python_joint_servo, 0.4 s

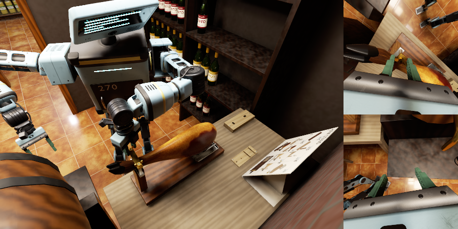R joints 18 108 -37 134 -106 22 8, 338 -368 176, 42 32 -85, 61 -79 1, 75. L joints 116 17 -95 88 -78 90 -59, 477 45 309, -1 1 -100, -77 64 1, 32. Torso joints 489. Base. Camera 944 121 942, -70 14 -70, 19 98 1
right.servo_j([0.312, 1.887, -0.645, 2.347, -1.852, 0.386, 0.139])
right.gripper.move(0.075)
left.servo_j([2.033, 0.302, -1.658, 1.541, -1.366, 1.567, -1.033])
left.gripper.move(0.032)
torso.move(0.489)
base.move(0.000, 0.000, 0.000)

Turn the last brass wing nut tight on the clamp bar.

right.servo_j([0.311, 1.886, -0.646, 2.348, -1.854, 0.386, 0.140])
left.servo_j([2.036, 0.305, -1.656, 1.544, -1.363, 1.569, -1.035])
left.gripper.move(0.044)
